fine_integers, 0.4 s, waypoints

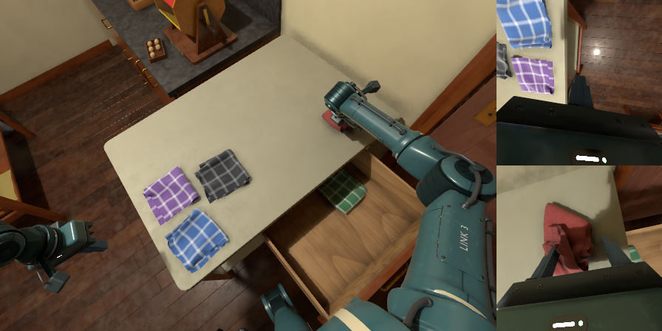R 441 -659 863, 2 -51 -86, -100 -5 1, 80. L 490 124 957, 0 -17 -99, 10 98 -17, 0. Base. Camera 209 -175 1505, 41 -17 -90, -56 -83 -9
44109,-65937,86302,19704,-18678,5365,7971,48994,12403,95669,1554,31209,-2634,0,0,0,0

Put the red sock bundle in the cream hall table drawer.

35774,-62562,85501,19972,-19907,7621,7961,49001,12391,95637,1553,31214,-2631,0,-11,4,-3
